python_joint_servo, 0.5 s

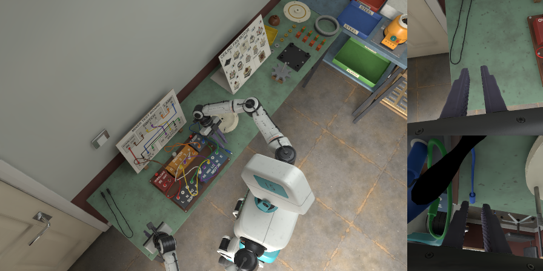R joints 78 45 -109 65 117 -102 28, 350 -336 53, -70 16 -69, -21 -98 -1, 23. L joints 74 72 -70 124 70 -71 38, 491 281 212, 49 -13 -86, -25 -97 0, 20. Torso joints 386. Base. Camera 245 379 1825, 12 -37 -92, -91 -41 5
right.servo_j([1.360, 0.790, -1.901, 1.129, 2.047, -1.774, 0.494])
right.gripper.move(0.023)
left.servo_j([1.283, 1.262, -1.230, 2.161, 1.216, -1.247, 0.662])
left.gripper.move(0.020)
torso.move(0.386)
base.move(0.000, 0.000, 0.000)

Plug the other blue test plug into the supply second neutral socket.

right.servo_j([1.341, 0.807, -1.911, 1.253, 2.001, -1.729, 0.523])
